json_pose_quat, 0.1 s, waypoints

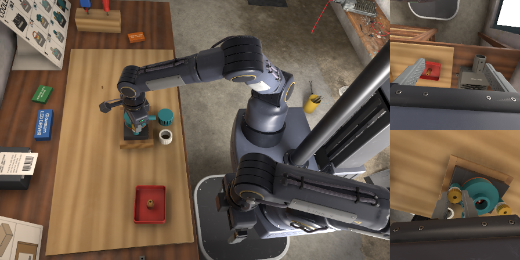R 514 -152 126, -1 0 -100, 39 -92 -1, 24. L 296 217 299, 0 0 -100, 0 100 0, 110. Base. Camera 491 411 1013, -17 -51 -84, -99 12 12
{"right": {"position": [0.514, -0.152, 0.126], "rotation": [0.002, -0.980, -0.201, 0.003], "gripper": 0.024}, "left": {"position": [0.296, 0.217, 0.299], "rotation": [0.001, 0.000, -1.000, 0.000], "gripper": 0.110}, "base": [0.000, 0.000, 0.000]}

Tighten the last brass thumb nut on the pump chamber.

{"right": {"position": [0.515, -0.152, 0.126], "rotation": [0.002, -0.992, -0.123, 0.003], "gripper": 0.000}}
